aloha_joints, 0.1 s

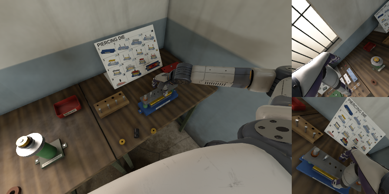R joints 50 70 -72 116 43 -48 48, 507 -290 962, 1 2 -100, 98 19 1, 70, tips 15 4 124, 24 90 126, 6 90 126, -10 39 65, -22 39 59. L joints -1 87 58 103 92 -110 11, 358 514 1380, 0 0 -100, -100 0 0, 96, tips 15 12 123, 21 -106 124, 4 -106 125, -13 -107 122, -28 -104 102. Torso joints 810. Base. Head -24 53. Camera 118 -30 1513, 55 -24 -80, -41 -91 0
[-0.013, 1.510, 1.007, 1.797, 1.602, -1.920, 0.185, 1.00, 0.015, 0.012, 0.123, 0.021, -0.106, 0.124, 0.004, -0.106, 0.125, -0.013, -0.107, 0.122, -0.028, -0.104, 0.102, 0.871, 1.227, -1.257, 2.025, 0.744, -0.844, 0.831, 0.73, 0.015, 0.004, 0.124, 0.024, 0.090, 0.126, 0.006, 0.090, 0.126, -0.010, 0.039, 0.065, -0.022, 0.039, 0.059, 0.810, 0.000, 0.000, 0.000, -0.420, 0.929]

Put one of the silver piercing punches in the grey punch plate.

[-0.014, 1.510, 1.006, 1.795, 1.602, -1.919, 0.184, 1.00, 0.015, 0.012, 0.123, 0.021, -0.106, 0.124, 0.004, -0.106, 0.125, -0.013, -0.107, 0.122, -0.028, -0.104, 0.102, 0.943, 1.198, -1.218, 2.070, 0.810, -0.964, 0.823, 0.73, 0.015, 0.004, 0.125, 0.024, 0.090, 0.126, 0.006, 0.090, 0.126, -0.010, 0.041, 0.066, -0.022, 0.039, 0.059, 0.810, 0.000, 0.000, 0.000, -0.420, 0.930]
